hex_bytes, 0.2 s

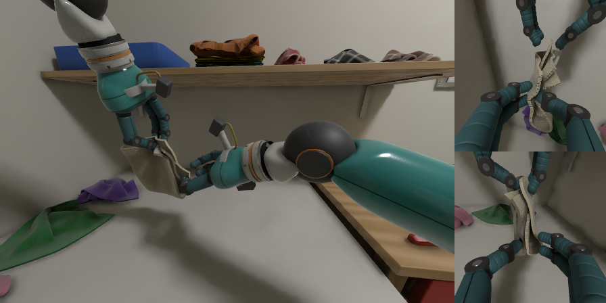R -74 140 294, -76 37 53, 48 -22 85, 24, tips 0 -21 146, 12 20 147, -12 20 146. L -153 76 321, 10 89 45, -28 46 -84, 0, tips 0 13 144, 12 -5 146, -12 -5 146. Base. Head 3 17. Camera 1085, 0 30 96, 100 0 0

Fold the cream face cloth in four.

800805860800800800CF2800800800800800800800800800800800800800800800FFF800800800800800800800800800800800800800800
